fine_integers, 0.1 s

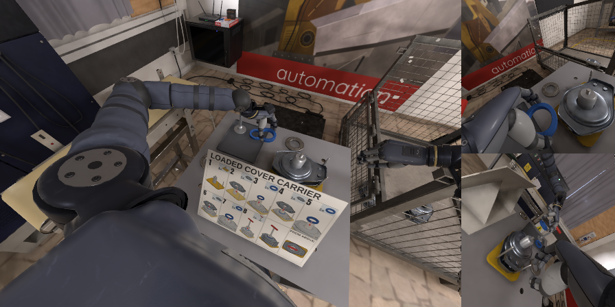R 641 -152 885, 16 31 -94, -30 92 25, 22, tips 15 28 124, 24 65 125, 6 65 125, -10 40 66, -21 39 59. L 571 206 866, -3 -35 -94, -100 6 0, 69, tips 15 -4 125, 24 -87 125, 6 -88 125, -10 -43 56, -22 -42 51. Base. Head 38 54. Camera 108 45 1355, 46 36 -81, 62 -79 0
64124,-15228,88515,-4055,28774,4252,2197,1478,2838,12414,2381,6521,12511,584,6549,12524,-990,4015,6594,-2148,3873,5916,57107,20560,86643,19598,-20810,3481,6865,1478,-380,12476,2389,-8679,12528,616,-8810,12492,-999,-4339,5567,-2178,-4165,5125,0,0,0,6640,9416

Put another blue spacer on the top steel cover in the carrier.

64125,-15258,88484,-4054,28775,4264,2225,1500,2870,12414,2379,6529,12510,582,6557,12521,-995,4009,6589,-2124,3874,5917,57817,15565,86724,18617,-21581,3302,5402,1585,-2578,12377,2292,-7423,12540,576,-7816,12385,-1012,-4369,5541,-2109,-4076,5211,0,0,-1,6637,9414
